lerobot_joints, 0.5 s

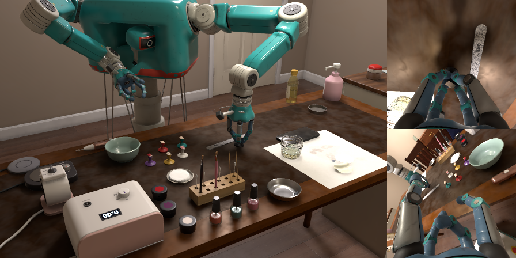R joints 103 12 -117 135 -5 -77 -56, 277 85 125, 49 74 -47, -25 -40 -88, 44, tips 0 -75 123, 22 0 124, 0 -17 79, -22 0 123. L joints 29 95 -53 118 -97 63 -50, 324 464 35, -1 -2 -100, 10 -99 2, 5, tips 0 7 124, 10 0 124, 0 -12 127, -8 0 125. Torso joints 396. Camera 1436 631 612, -86 -25 -44, -28 96 0
{"right_j1.pos": 102.7, "right_j2.pos": 11.5, "right_j3.pos": -116.8, "right_j4.pos": 134.7, "right_j5.pos": -4.5, "right_j6.pos": -76.7, "right_j7.pos": -56.1, "right_grip.pos": 35, "right_thumb_x.pos": 0.0, "right_thumb_y.pos": -74.9, "right_thumb_z.pos": 123.0, "right_index_x.pos": 21.6, "right_index_y.pos": 0.0, "right_index_z.pos": 123.6, "right_middle_x.pos": 0.0, "right_middle_y.pos": -17.3, "right_middle_z.pos": 79.3, "right_ring_x.pos": -21.8, "right_ring_y.pos": 0.0, "right_ring_z.pos": 123.2, "left_j1.pos": 29.4, "left_j2.pos": 94.5, "left_j3.pos": -53.2, "left_j4.pos": 117.8, "left_j5.pos": -96.8, "left_j6.pos": 62.8, "left_j7.pos": -49.8, "left_grip.pos": 4, "left_thumb_x.pos": 0.0, "left_thumb_y.pos": 6.9, "left_thumb_z.pos": 124.1, "left_index_x.pos": 9.9, "left_index_y.pos": 0.0, "left_index_z.pos": 124.0, "left_middle_x.pos": 0.0, "left_middle_y.pos": -11.5, "left_middle_z.pos": 126.7, "left_ring_x.pos": -8.0, "left_ring_y.pos": 0.0, "left_ring_z.pos": 124.7, "t1.pos": 395.7}

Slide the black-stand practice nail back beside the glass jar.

{"right_j1.pos": 102.7, "right_j2.pos": 11.5, "right_j3.pos": -116.8, "right_j4.pos": 134.7, "right_j5.pos": -4.5, "right_j6.pos": -76.7, "right_j7.pos": -56.1, "right_grip.pos": 35, "right_thumb_x.pos": 0.0, "right_thumb_y.pos": -74.9, "right_thumb_z.pos": 123.0, "right_index_x.pos": 22.0, "right_index_y.pos": 0.0, "right_index_z.pos": 123.7, "right_middle_x.pos": 0.0, "right_middle_y.pos": -17.1, "right_middle_z.pos": 79.5, "right_ring_x.pos": -22.2, "right_ring_y.pos": 0.0, "right_ring_z.pos": 123.4, "left_j1.pos": 27.0, "left_j2.pos": 96.5, "left_j3.pos": -53.2, "left_j4.pos": 107.1, "left_j5.pos": -91.0, "left_j6.pos": 59.6, "left_j7.pos": -63.0, "left_grip.pos": 0, "left_thumb_x.pos": 0.0, "left_thumb_y.pos": 2.1, "left_thumb_z.pos": 121.9, "left_index_x.pos": -3.6, "left_index_y.pos": 0.0, "left_index_z.pos": 116.5, "left_middle_x.pos": 0.0, "left_middle_y.pos": -2.8, "left_middle_z.pos": 122.6, "left_ring_x.pos": 3.5, "left_ring_y.pos": 0.0, "left_ring_z.pos": 119.0, "t1.pos": 395.7}
